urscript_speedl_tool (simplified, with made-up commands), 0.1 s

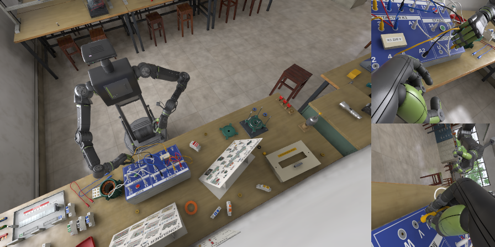R -429 1135 371, 57 82 1, 32 -24 92, 0, tips 13 43 123, 20 59 128, 3 48 124, -13 47 122, -28 49 109. L -289 1088 610, -77 63 -12, -18 -3 98, 12, tips 17 -28 106, 17 -66 108, 6 -43 74, -10 -40 66, -21 -39 59. Base. Camera 2018, -4 86 51, 100 4 0

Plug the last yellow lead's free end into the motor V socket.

right: speedl(in_tool([0.001, -0.019, 0.000, 0.00, 0.00, 0.00]), a=5)
right: rq_move(255)
right: set_thumb([0.000, 0.000, 0.000])
right: set_index([0.000, 0.000, 0.000])
right: set_middle([0.000, 0.000, 0.000])
right: set_ring([0.000, 0.000, 0.000])
right: set_little([0.000, 0.000, 0.000])
left: speedl(in_tool([0.000, 0.000, 0.000, 0.00, 0.00, 0.00]), a=5)
left: rq_move(222)
left: set_thumb([0.000, 0.000, 0.000])
left: set_index([0.000, 0.000, 0.000])
left: set_middle([0.000, 0.000, 0.000])
left: set_ring([0.000, 0.000, 0.000])
left: set_little([0.000, 0.000, 0.000])
set_base([0.000, 0.000, 0.00])
